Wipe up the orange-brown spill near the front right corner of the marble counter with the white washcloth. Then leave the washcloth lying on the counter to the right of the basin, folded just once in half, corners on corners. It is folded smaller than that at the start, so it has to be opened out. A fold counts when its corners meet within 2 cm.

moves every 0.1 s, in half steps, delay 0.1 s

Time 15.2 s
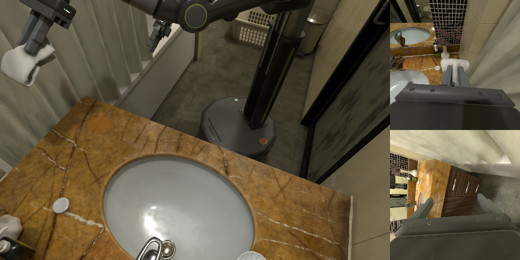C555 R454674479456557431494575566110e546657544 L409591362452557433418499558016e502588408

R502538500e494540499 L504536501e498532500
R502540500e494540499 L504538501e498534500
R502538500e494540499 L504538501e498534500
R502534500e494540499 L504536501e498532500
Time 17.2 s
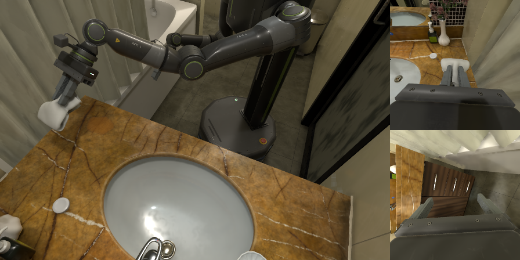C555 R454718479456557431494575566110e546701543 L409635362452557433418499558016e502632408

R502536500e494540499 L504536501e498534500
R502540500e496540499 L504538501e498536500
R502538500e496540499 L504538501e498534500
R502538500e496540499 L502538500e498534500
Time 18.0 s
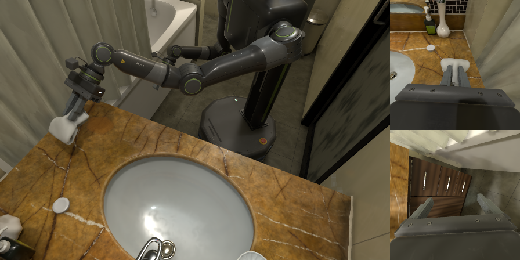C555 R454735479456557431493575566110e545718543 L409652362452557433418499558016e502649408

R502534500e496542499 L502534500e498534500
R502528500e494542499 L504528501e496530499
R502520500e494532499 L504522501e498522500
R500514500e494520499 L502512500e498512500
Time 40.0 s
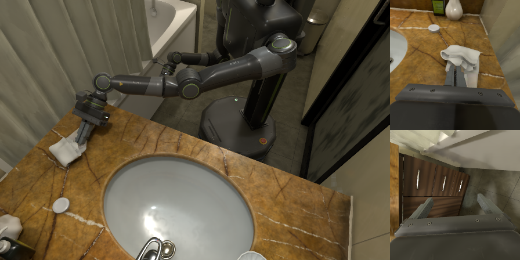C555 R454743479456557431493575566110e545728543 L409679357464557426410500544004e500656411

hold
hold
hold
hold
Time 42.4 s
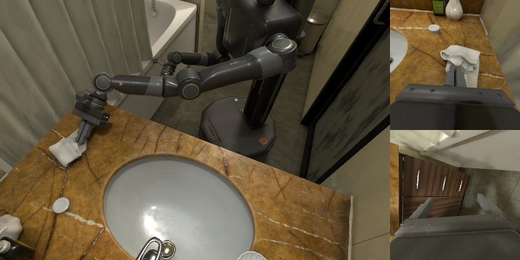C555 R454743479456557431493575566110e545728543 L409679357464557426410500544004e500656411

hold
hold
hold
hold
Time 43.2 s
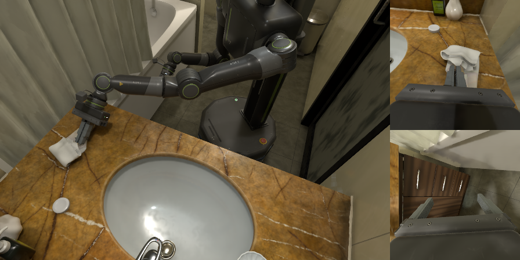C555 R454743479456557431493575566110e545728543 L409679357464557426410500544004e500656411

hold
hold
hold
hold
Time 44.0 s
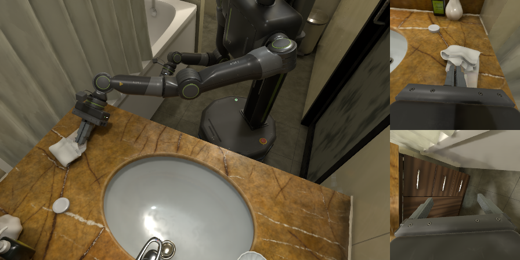C555 R454743479456557431493575566110e545728543 L409679357464557426410500544004e500656411

hold
hold
hold
L520486514
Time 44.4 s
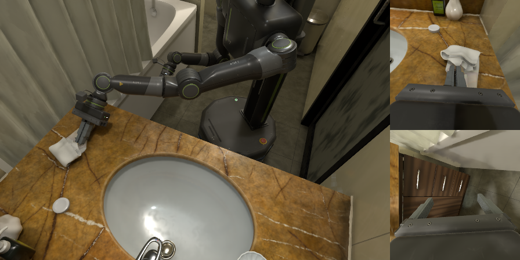C555 R454743479456557431493575566110e545728543 L409679357464557426410500544004e500656411

L535476529
L543474539502500500500
L547476544
L548484546500500498500
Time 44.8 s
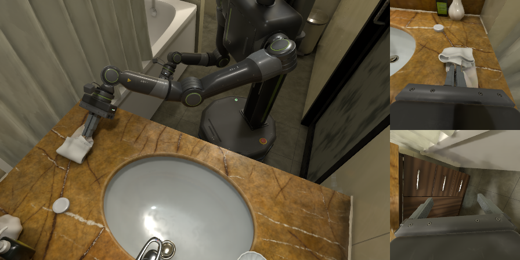C555 R454743479456557431493575566110e545728543 L417674365464557427410500544004e504670412

L550492546500500498500
L550498546502500498500
L549506544
L549510544
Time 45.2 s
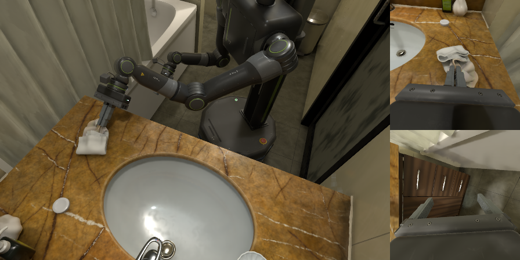C555 R454743479456557431493575566110e545728543 L427674375464559427410500544004e508681419

L548514546502498498500
L548516546
L547516544
L540514536
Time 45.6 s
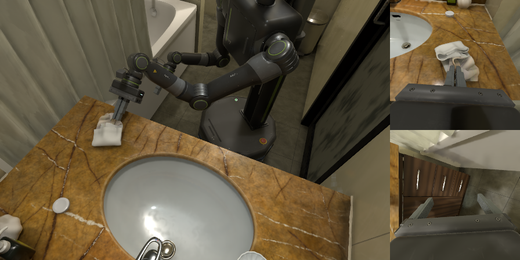C555 R454743479456557431493575566110e545728543 L437677385465560428410500544004e514690428

L533512529
L519508516
hold
L502500498502500498500
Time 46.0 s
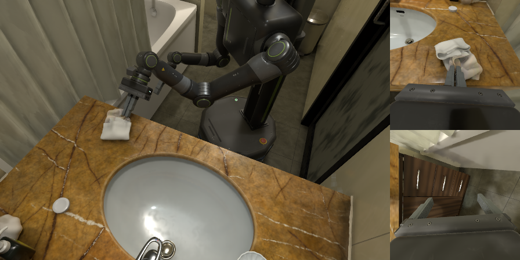C555 R454743479456557431493575566110e545728543 L442679389465559427410500544004e516694433

hold
hold
L490500490500512502500
L479500482500526502500
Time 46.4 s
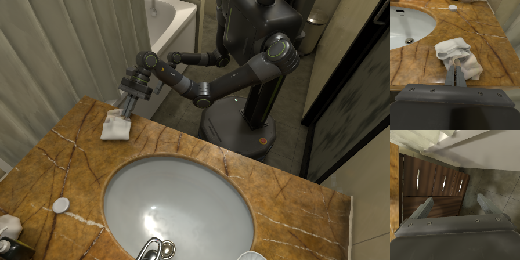C555 R454743479456557431493575566110e545728543 L441679388463560429412500547004e516694432

L474500477500530500500
L474500475500530500500
L474500477500530500500
L476500479500530502500
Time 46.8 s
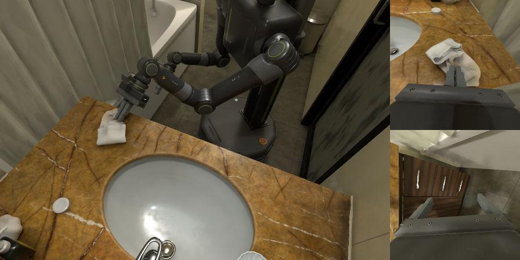C555 R454743479456557431493575566110e545728543 L435679383448560439424501565003e517695422

L476500479500530502500
L476500477500530502500
L477500479500530500500
L481500482500526500525
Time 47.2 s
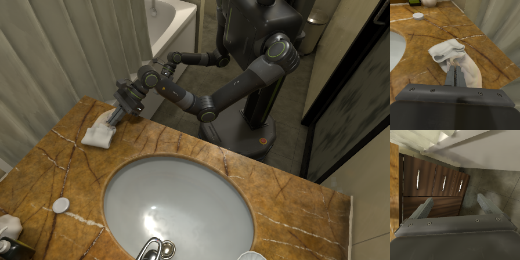C555 R454743479456557431493575566110e545728543 L429679378435559452441500581003e519694412

L488498490500516500500
hold
L502496500
L502494500
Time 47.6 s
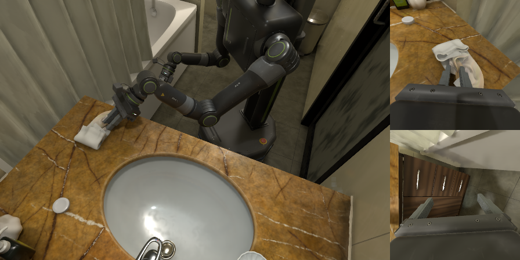C555 R454743479456557431493575566110e545728543 L427679377432559457447500585028e520694408

L502494500
L502492500
L504478503500498502500
L507462505500494502490
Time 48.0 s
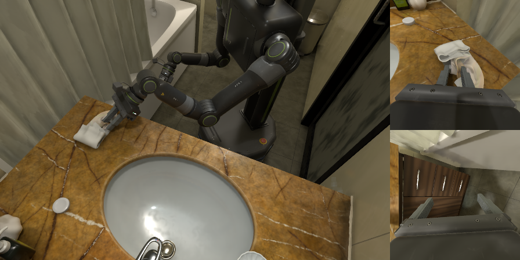C555 R454743479456557431493575566110e545728543 L427677377432559457446500584028e519693408

L504454511500492500500
L499454516500488500500
L491456527500478500500
L483460537500472500500
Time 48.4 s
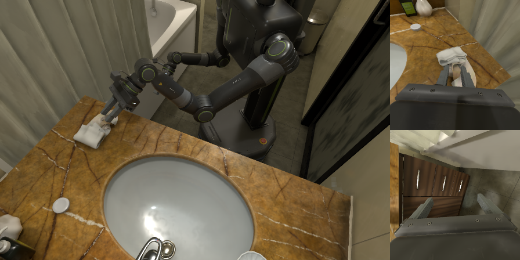C555 R454743479456557431493575566110e545728543 L427667380437559450438500578028e513686412

L483468537498474500500
L486476528498480500500
L493486513
hold
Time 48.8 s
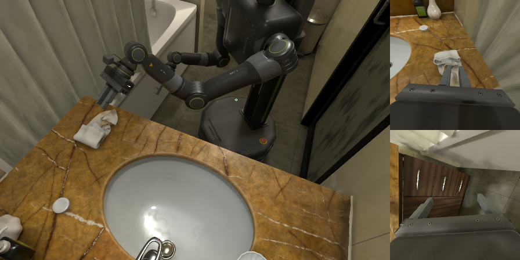C555 R454743479456557431494575566110e545728543 L423662387445559441427501568018e507679420

L504498499
hold
L502498500500498500500
hold
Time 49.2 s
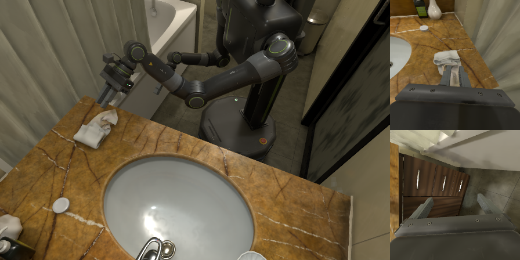C555 R454743479456557431493575566110e545728543 L423662386445559440427501568018e507679420

hold
hold
L500506490500492502540
L498512481500484502540
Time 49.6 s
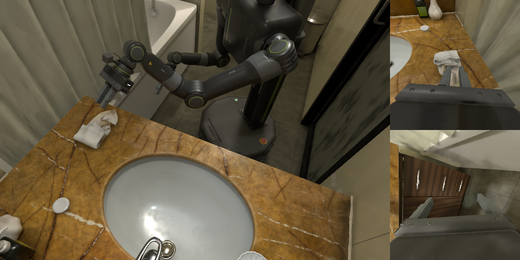C555 R454743479456557431493575566110e545728543 L423663386447558439425501566018e507679420

L496512477500480500540
L498510477500478500540
L498510477500478500536
L498512479500480502500
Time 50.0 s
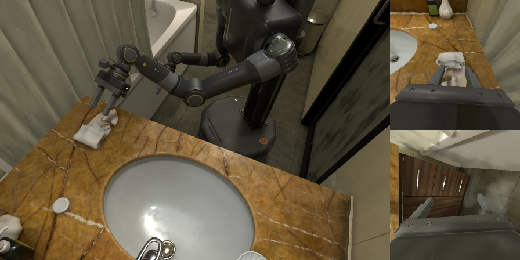C555 R454743479456557431493575566110e545728543 L422666381457559431415501553065e505675420

L498514481500482502500
L498516481500484500500
L498526481500490500500
L498534481500494500500
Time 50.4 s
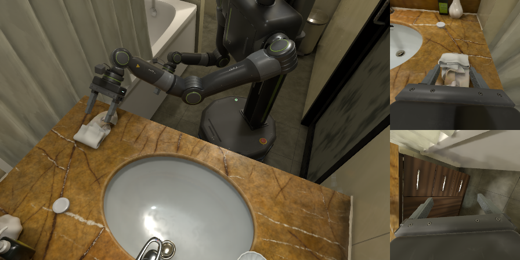C555 R454743479456557431493575566110e545728543 L421670376465558426410500543072e504673419

L494536478500498500500
L491528474
L486516465500502502500
L482502456498504502500
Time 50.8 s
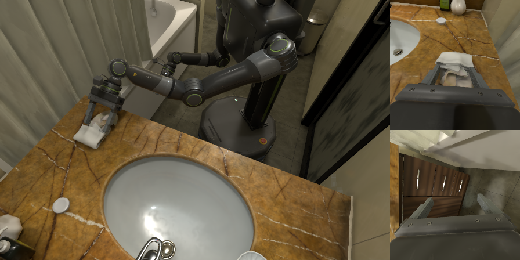C555 R454743479456557431494575566110e545728543 L418677370466558426409500542072e505673416

L479494449498506502500
L477490449500508502500
L478488447500512500500
L476486444498514502500
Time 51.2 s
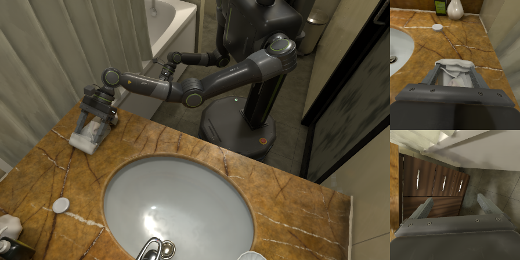C555 R454743479456557431493575566110e545728543 L413675359461557428412501548072e503665409

L476492444498518502500
L478496447497520504500
L484482458497518504500
L491466474498514502460
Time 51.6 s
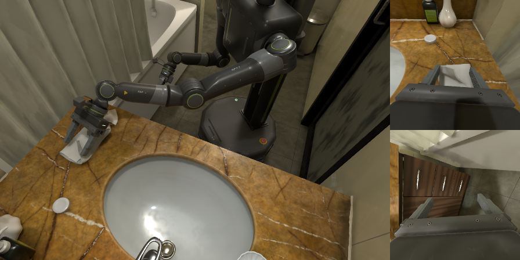C555 R454743479456557431493575566110e545728543 L407674347451555432419500559072e504659402

L499448496500508502460
L509444516500504500460
L524454545500498498500
L534468566503494496460
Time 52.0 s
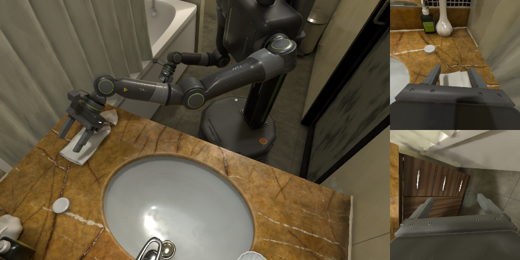C555 R454743479456557431493575566110e545728543 L409663351449555434421500561054e504659401

L531478563504494499464
L524484545502496498500
L514494525
L507498507500498498500
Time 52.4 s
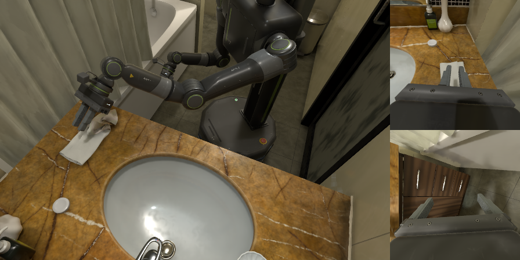C555 R454743479456557431493575566110e545728543 L413660361451557434419500559018e504664406

hold
L502498500
L500500500
L488514488500504502500
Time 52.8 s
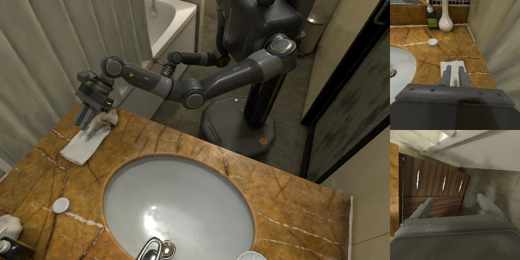C555 R454743479456557431493575566110e545728543 L413660361452557433419501559018e504663406

L475532473497508504500
L467546461497510504500
L463550458497512504500
L472542466497510504500
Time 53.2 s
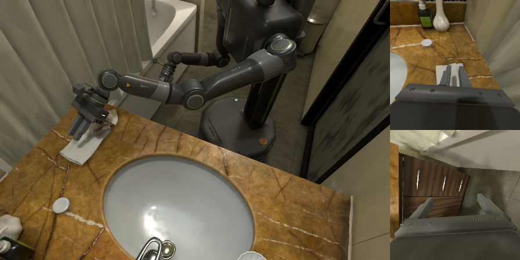C555 R454743479456557431494575566110e545728543 L406669353447555436423500564018e504661403

L485534481498506502500
L494528491
L497526495500502502500
L501524496
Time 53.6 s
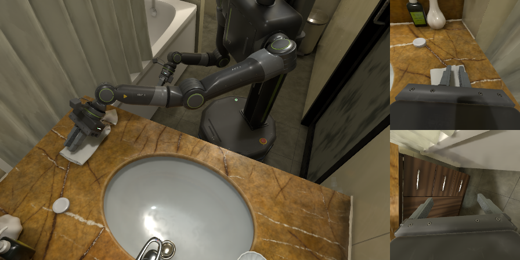C555 R454743479456557431493575566110e545728543 L403676350444554437425500566018e504660402

L502524498
L502514500
hold
hold
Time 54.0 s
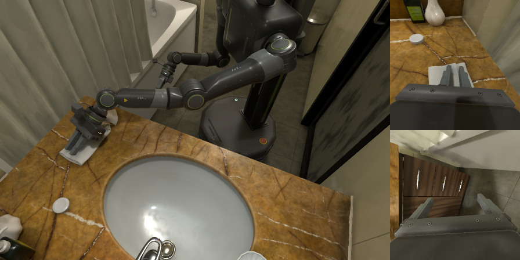C555 R454743479456557431493575566110e545728543 L403680349444554437425500567018e504660402

L504500501500500500491
L504500501500500500491
L504500501500500500491
L504500501500500500492
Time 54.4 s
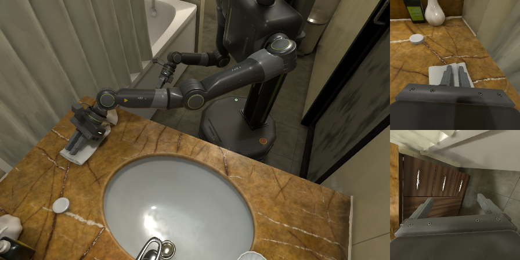C555 R454743479456557431493575566110e545728543 L403680349444554437425500567009e504660402

hold
L504500501500500500495
hold
hold
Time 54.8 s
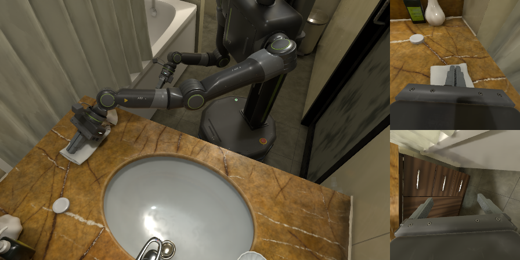C555 R454743479456557431493575566110e545728543 L403680349444553437425500567002e504661402

hold
hold
L513476496502496498500
L522454492502490498500
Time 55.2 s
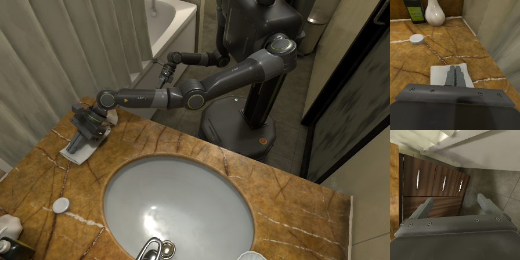C555 R454743479456557431494575566110e545728543 L403679349445554436425500566002e504660402

L535444486502482498500
L546448482502476498500
L553460478502470498500
L558474474502468498500
